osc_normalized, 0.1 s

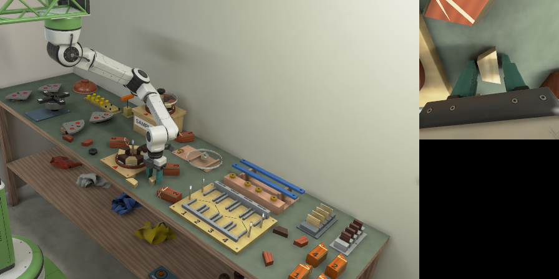R 541 -342 16, 0 1 -100, 16 -99 -1, 43. Base. Camera -528 -1588 1126, 66 58 -48, 70 -71 10

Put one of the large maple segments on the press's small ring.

[0.000, 0.000, 0.000, 0.000, 0.000, 0.000, 0.53, 0.000, 0.000, 0.000]
